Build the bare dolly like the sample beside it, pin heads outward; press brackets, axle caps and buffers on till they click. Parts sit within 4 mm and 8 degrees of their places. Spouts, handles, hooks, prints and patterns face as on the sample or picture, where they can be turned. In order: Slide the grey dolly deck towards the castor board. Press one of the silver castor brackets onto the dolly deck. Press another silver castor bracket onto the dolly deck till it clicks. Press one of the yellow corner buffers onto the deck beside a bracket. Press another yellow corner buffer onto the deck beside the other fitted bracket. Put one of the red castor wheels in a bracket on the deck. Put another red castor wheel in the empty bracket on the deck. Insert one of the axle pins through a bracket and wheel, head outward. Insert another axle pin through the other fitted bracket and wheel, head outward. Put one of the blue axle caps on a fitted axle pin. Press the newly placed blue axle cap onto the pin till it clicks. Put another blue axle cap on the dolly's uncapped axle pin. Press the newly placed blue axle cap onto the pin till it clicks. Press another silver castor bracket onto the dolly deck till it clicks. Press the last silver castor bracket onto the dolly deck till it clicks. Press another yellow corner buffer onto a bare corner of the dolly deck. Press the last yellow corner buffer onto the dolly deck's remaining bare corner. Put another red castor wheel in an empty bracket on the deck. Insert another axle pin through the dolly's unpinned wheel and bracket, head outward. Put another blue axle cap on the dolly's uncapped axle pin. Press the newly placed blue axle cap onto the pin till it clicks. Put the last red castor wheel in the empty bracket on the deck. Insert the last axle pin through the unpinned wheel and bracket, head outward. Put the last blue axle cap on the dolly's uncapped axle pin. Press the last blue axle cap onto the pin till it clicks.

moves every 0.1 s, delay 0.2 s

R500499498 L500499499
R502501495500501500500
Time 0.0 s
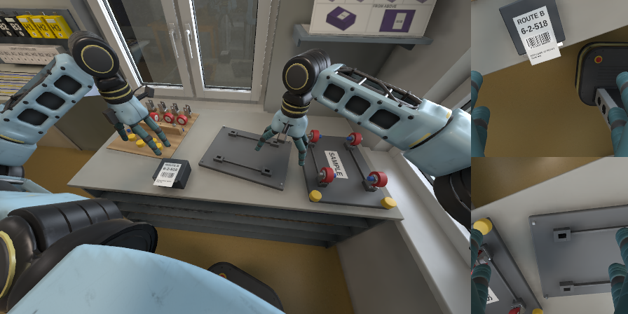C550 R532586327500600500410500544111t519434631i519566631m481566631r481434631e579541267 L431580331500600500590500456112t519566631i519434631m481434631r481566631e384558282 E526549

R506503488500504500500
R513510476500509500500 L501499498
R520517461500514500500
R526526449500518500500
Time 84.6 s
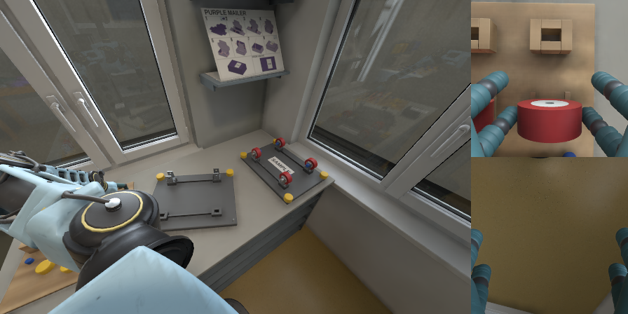C541 R580674188500600500557500582111t519434631i519566631m481566631r481434631e594561140 L356657358482591538590500543071t519544631i519457631m481464631r481537631e394552291 E544541

L537471510495505492500
L550472515493507489500
L561475518491508488500
L566478520491509489500
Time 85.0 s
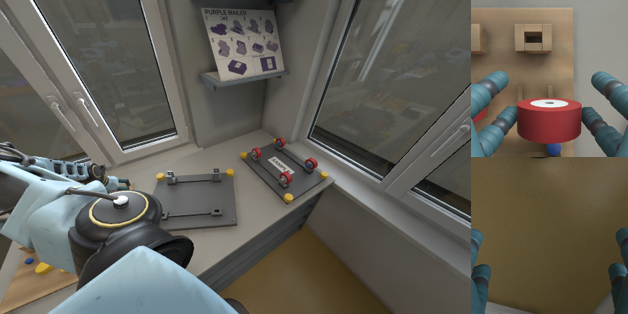C541 R580674188501600500557499582111t519434631i519566631m481566631r481434631e594561140 L362650360488592536592497540071t519544631i519457631m481463631r481537631e394546290 E544541

L569481521491509491500
L570483521492509492500
L571484521493509494500
L571485521495509496500
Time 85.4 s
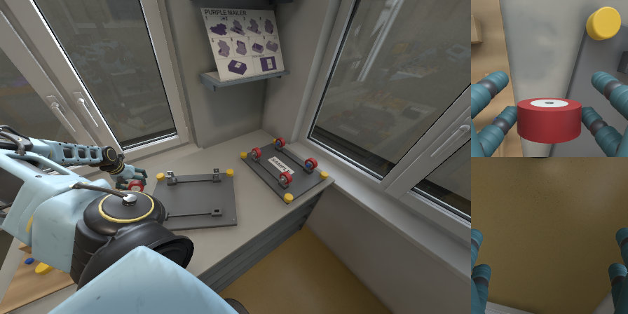C541 R580674188501600500557500582111t519434631i519566631m481566631r481434631e594561140 L385642366503596526594489531071t519544631i519457631m481463631r481537631e396541294 E544541

L571486520496509499500
L571488520498508501500
L572489520500507503500e511509522
L572490520503507504500
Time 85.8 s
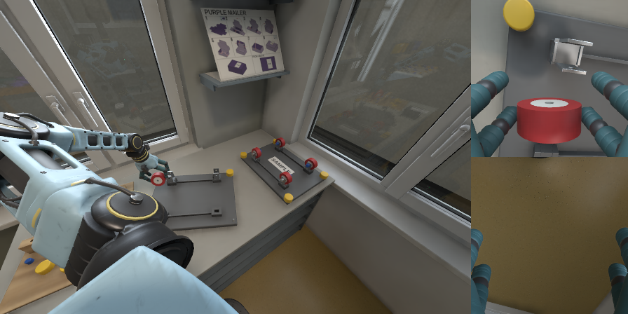C541 R580674188500600500557500582111t519434631i519566631m481566631r481434631e594561140 L410637373509598518597487522071t519544631i519457631m481463631r481537631e400540301 E544541

L572491520506506505500
L571492519508505505500
L571494519510504506500
L570495518512503506500
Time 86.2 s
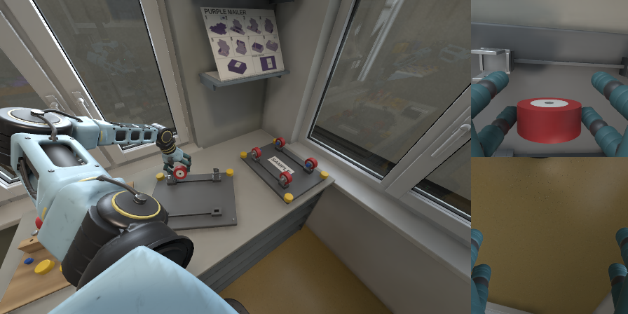C541 R580673188500600500557500582111t519434631i519566631m481566631r481434631e593560140 L435633381506598519599492513071t519544631i519457631m481463631r481537631e404543309 E544541

L566498517514502505500
L559501515514501504500
L544503511511500503500
L530502507508500502500
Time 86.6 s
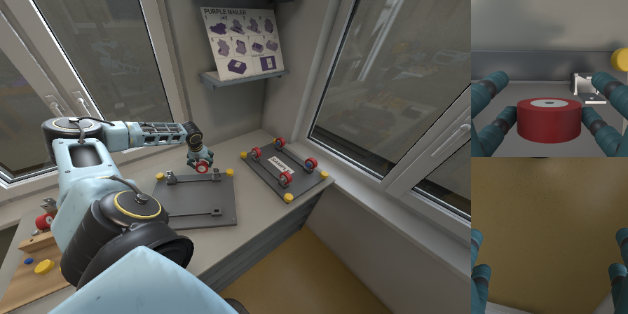C541 R580673188500600500557500582111t519434631i519566631m481566631r481434631e593560140 L462632389499594534600499508071t519544631i519457631m481463631r481537631e413556320 E544541

L515501503505500501500
hold
hold
hold
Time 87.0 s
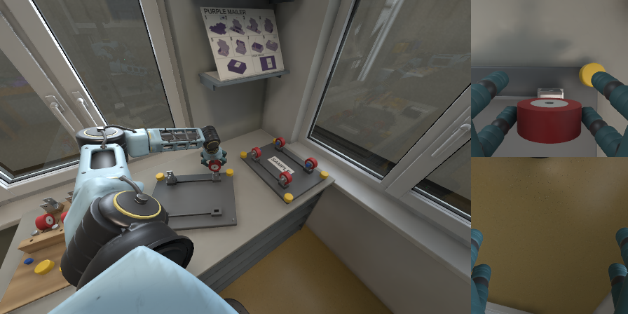C541 R580673188500600500557500582111t519434631i519566631m481566631r481434631e593560140 L472633392496591542600500508071t519544631i519457631m481463631r481537631e416561323 E544541

hold
hold
hold
L499499499
hold
L499499498
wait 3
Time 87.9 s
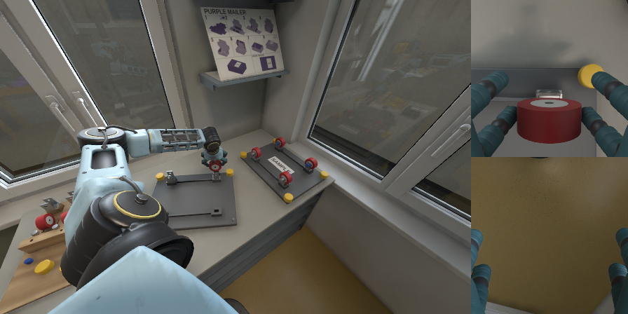C541 R580673188500600500557500582111t519434631i519566631m481566631r481434631e593560140 L472633392496590542600500508071t519544631i519457631m481463631r481537631e417561323 E544541

L499502500498500500500
L499507501497500500500
L500515501497499500500
L500521500
L500524500499500500500
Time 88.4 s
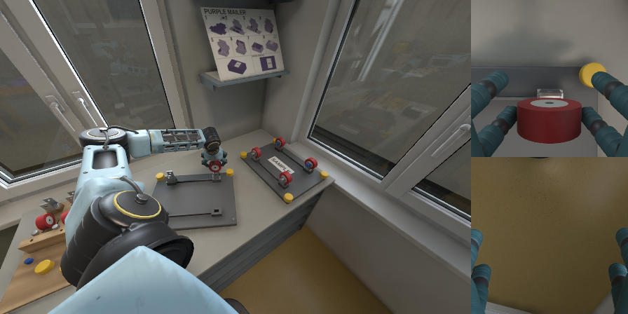C541 R580673188500600500557500582111t519434631i519566631m481566631r481434631e593560140 L472636392496592540600501509071t519544631i519457631m481463631r481537631e418562324 E544541

L499524499
L499518498
L499511499
L500505499
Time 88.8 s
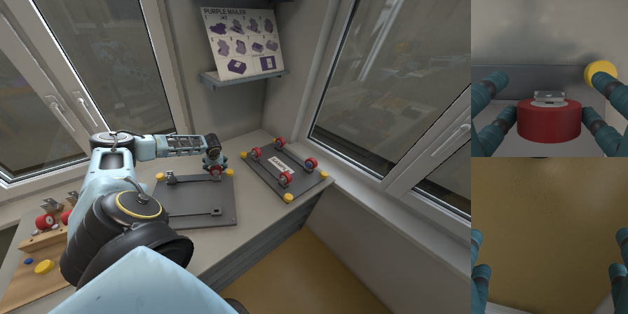C541 R580673188500600500557500582111t519434631i519566631m481566631r481434631e593560140 L472644392496592539600501509071t519544631i519457631m481463631r481537631e419565325 E544541

hold
hold
hold
L500499499m500508499r500492499
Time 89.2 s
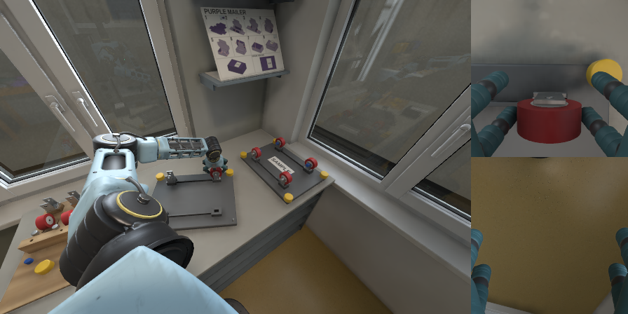C541 R580673188500600500557500582111t519434631i519566631m481566631r481434631e593560140 L472646392496592539600501509071t519544631i519457631m481463632r481537631e420566325 E544541

Lm500503500r500497500
Lt500501500i500499500m500499500r500501500
L499498499t500504500i500496500m500497500r500503500
L499494499m500495500r500504500
L498489499t500502500i500498500m500496500
L495480497499499499500m500493500r500506500
L488474495498499499500
L473472491496498499500t500499500r500504500
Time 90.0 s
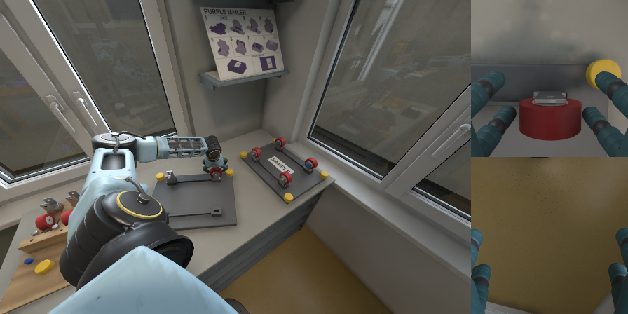C541 R580673188500600500557500582111t519434631i519566631m481566631r481434631e593560140 L472645392496592539600501509077t519547631i519454631m481459632r481541631e420566325 E544541

L459475487495497500500
L445482483494496499500
L436490479493496499500e475462473
L431497478494495499500
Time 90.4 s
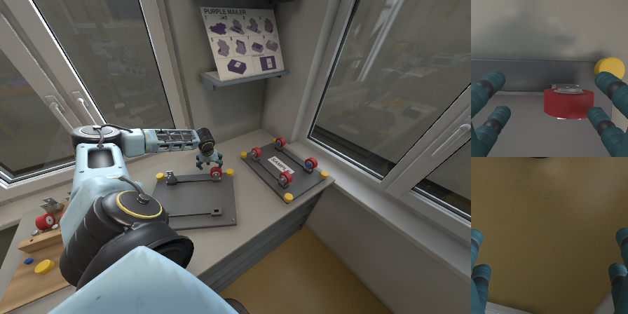C541 R580673188500600500557500582111t519434631i519566631m481566631r481434631e593560140 L464636390496593536599500511077t519547631i519454631m481454632r481545631e414557321 E544541

L429500477495495499500
L428502476496495500500
L429502476496495500500
L430502476497494500500
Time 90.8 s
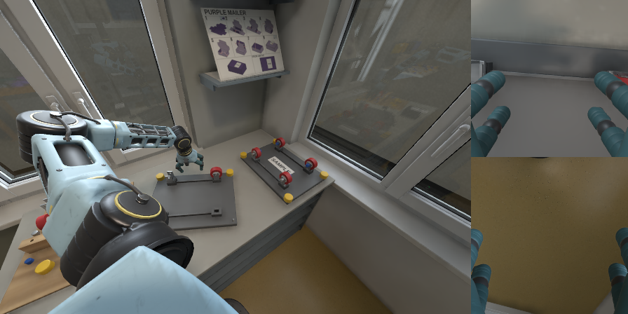C541 R580674188500600500557500582111t519434631i519566631m481566631r481434631e594561140 L441634382496596529599499516076t519546631i519454631m481454632r481546631e406544311 E544541

L429502477498494500500
L429502477500495500500
L429503477500495501500e489496475
L429504476500495501500e489500475
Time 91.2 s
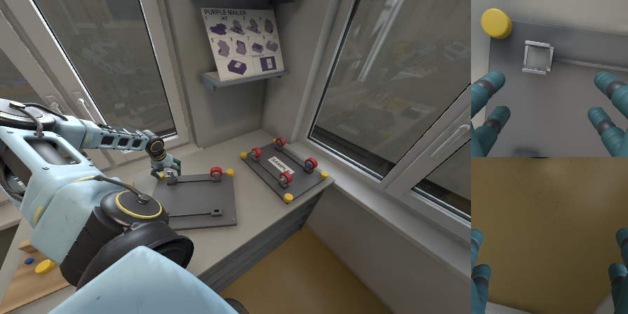C541 R580673188500600500557500582111t519434631i519566631m481566631r481434631e594561140 L416635374495597525597500523076t519546631i519454631m481454632r481546631e402535302 E544541

L429505476501495501500
L429506476502495501500
L430506476502495501500
L431507476503495502500
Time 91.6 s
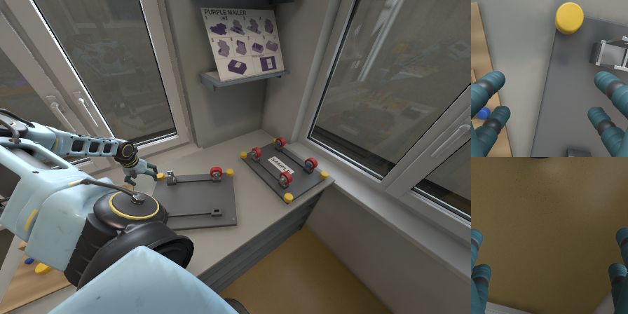C541 R580673188500600500557500582111t519434631i519566631m481566631r481434631e594560140 L391637366493596526596499528076t519546631i519454631m481454632r481546631e398535293 E544541

L432508477504495502500
L432510477505495503500
L434511477506495503500
L438513479507495504500
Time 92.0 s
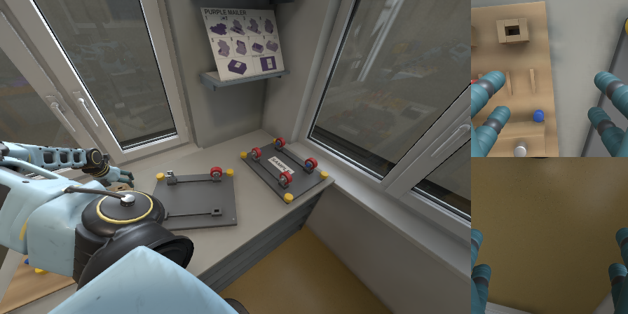C541 R580673188500600500557499582111t519434631i519566631m481566631r481434631e594560140 L366639358490595529594499534076t519546631i519454631m481454632r481546631e394541285 E544541

L445513481507496504500
L459512486506497503500
L473509490504498503500
L487505495
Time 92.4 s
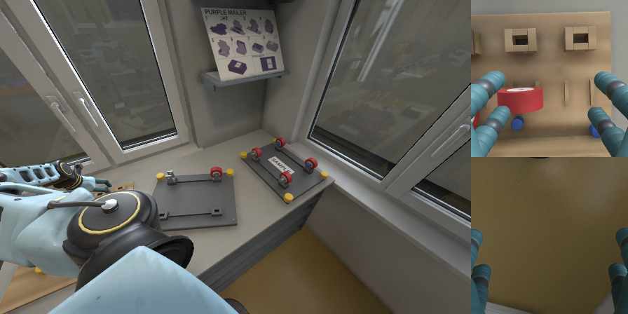C541 R580673188500600500557499582111t519434631i519566631m481566631r481434631e594560140 L341644350485592536592499540076t519546631i519454631m481454632r481546631e391556278 E544541

hold
hold
hold
hold
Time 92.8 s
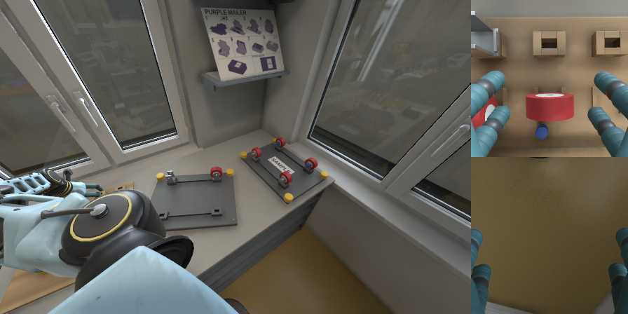C541 R580673188500600500557499582111t519434631i519566631m481566631r481434631e594560140 L336646348483591539591499541076t519546631i519454631m481454632r481546631e391559278 E544541

hold
L501499501
hold
L501499501
L501499501
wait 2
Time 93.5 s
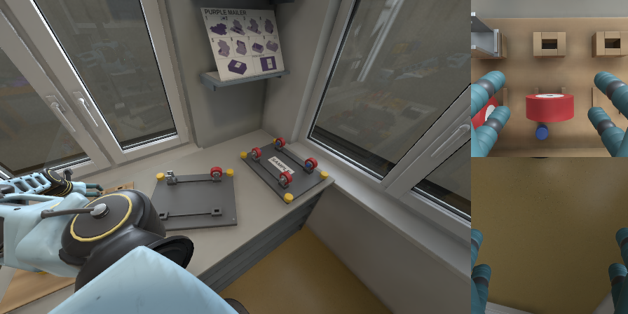C541 R580673188500600500557499582111t519434631i519566631m481566631r481434631e594560140 L336646348483591539591500541076t519546631i519454631m481454632r481546631e391559278 E544541

hold
L501506500500499500500t500497501i500503500m500502500r500497500
L500513500t500492500i500510500m500509500r500490500
L500522500500498500500t500497500i500503500m500502500r500497500
L500526500t500501500i500499500r500501500
L501523500i500497500
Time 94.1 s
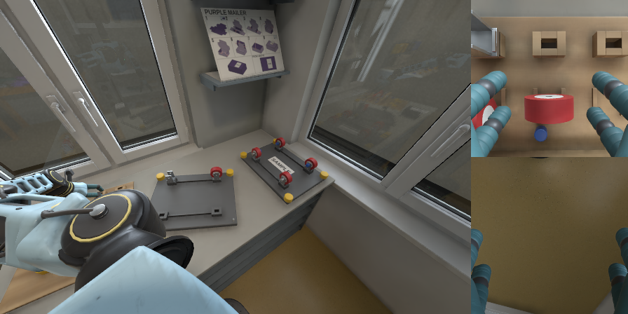C541 R580673189500600500557499582111t519434631i519566631m481566631r481434631e594560140 L336648348483591538591500542070t519543631i519457631m481456632r481543631e391560279 E544541

L501515500
L501507500
hold
hold
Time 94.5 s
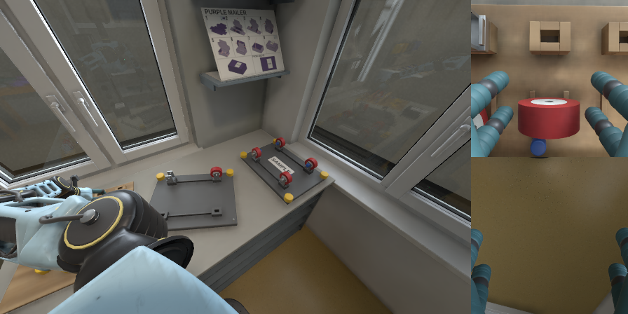C541 R580673188500600500557499582111t519434631i519566631m481566631r481434631e594560140 L336656348482591538590500543071t519544631i519457631m481457632r481543631e392567281 E544541

hold
Lm500512500r500489500
Lm500508501r500492501
Lm500511500r500489500
Lm500511499r500489499
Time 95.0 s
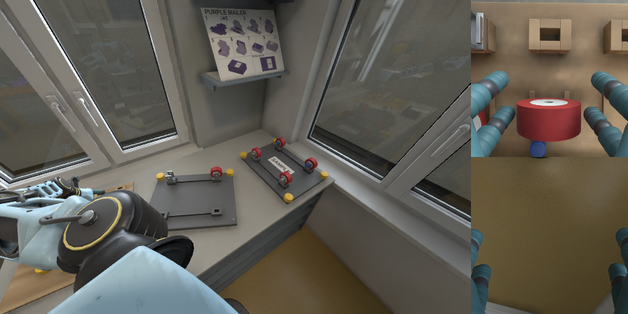C541 R580673188500600500557499582111t519434631i519566631m481566631r481434631e594560140 L336657348482591538590500543071t519544631i519457631m481462632r481538632e392568281 E544541

Lm500511499r500489499
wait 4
L500496500
L502490501
L507482504498501500500
L516474508496502499500
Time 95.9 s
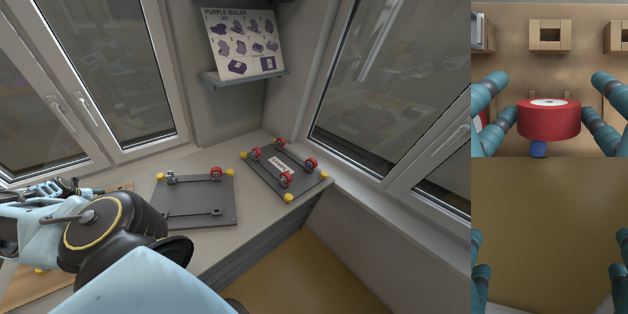C541 R580673188500600500557499582111t519434631i519566631m481566631r481434631e594560140 L336657348482591538590500543071t519544631i519457631m481463632r481537632e392567281 E544541

L529470515494504497500
L540468520493506496500
L550471525492507496500
L556475528493508497500
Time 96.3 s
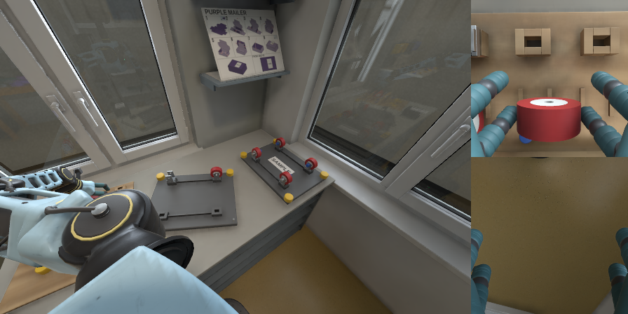C541 R580673188501600500557499582111t519434631i519566631m481566631r481434631e594560140 L343648352485593534592500540071t519544631i519457631m481463632r481537632e392559282 E544541

L560478529494508498500
L561480530496508498500
L561482530498508499500
L561484530500508499500
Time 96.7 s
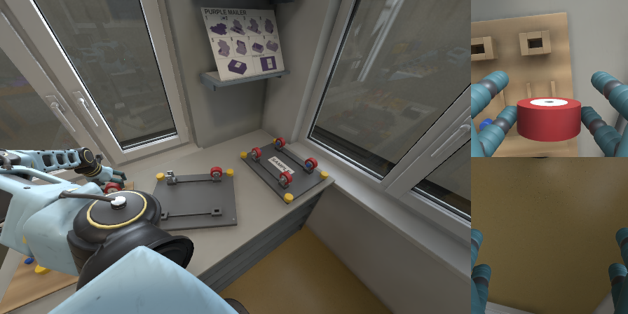C541 R580673188501600500557500582111t519434631i519566631m481566631r481434631e594560140 L362640361490596527595501531071t519544631i519457631m481463632r481537632e393547287 E544541

L562486530501508500500
L562487530503508500500
L562490529505508500500
L560493528507508500500
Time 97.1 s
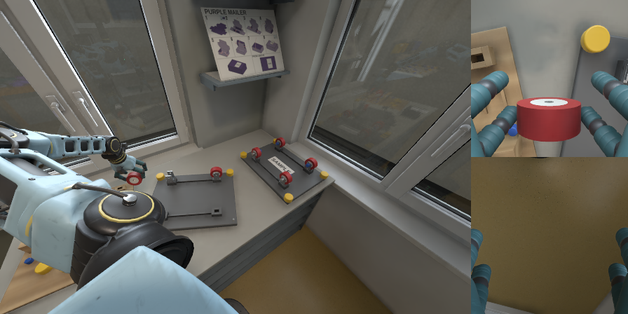C541 R580673188500600500557500582111t519434631i519566631m481566631r481434631e594560140 L384634372493596527597501522071t519544631i519457631m481463632r481537632e396540293 E544541

L556497526508508500500
L549500523509507501500
L538502517508505501500
L525502511507504500500
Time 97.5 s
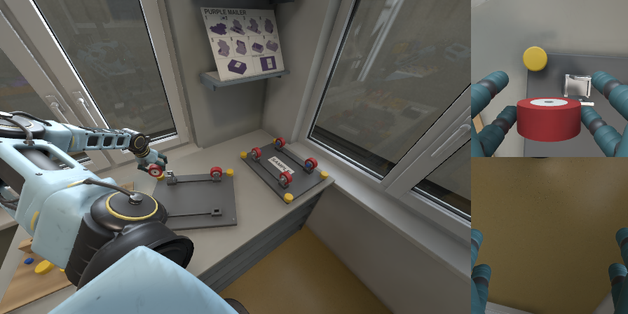C541 R580673188500600500557500582111t519434631i519566631m481566631r481434631e594560140 L406633384495593537599500512071t519544631i519457631m481463632r481537632e400539300 E544541

L513501505
hold
hold
hold
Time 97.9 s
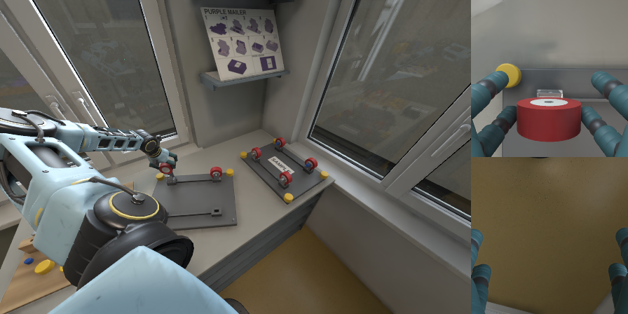C541 R580673188500600500557500582111t519434631i519566631m481566631r481434631e593560140 L413633387496591542600500508071t519544631i519457631m481463632r481537632e401540302 E544541

hold
hold
hold
L500498498
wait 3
L500502499499499500500
L500507499498499500500
L500515499
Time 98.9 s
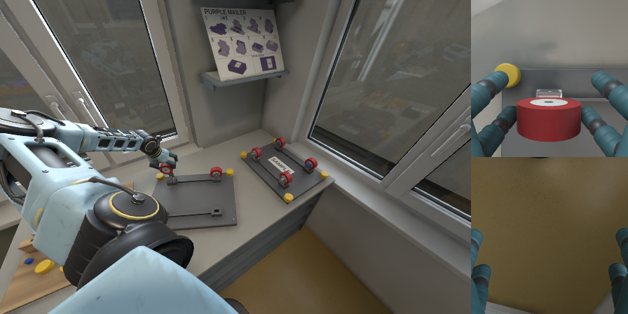C541 R580673188500600500557500582111t519434631i519566631m481566631r481434631e594560140 L413633387497591542600500508071t519544631i519457631m481463632r481537632e401540302 E544541

L500521499498500500500
L500524499
L501524499
L501518499
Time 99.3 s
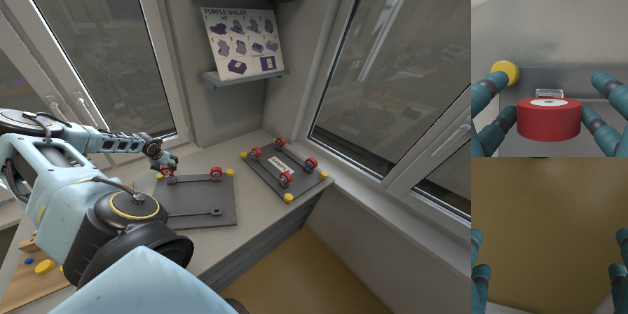C541 R580673188500600500557500582111t519434631i519566631m481566631r481434631e594560140 L413638387496591540600500509071t519544631i519457631m481463632r481537632e402542305 E544541

L500511499
L500505499
L500501499
hold
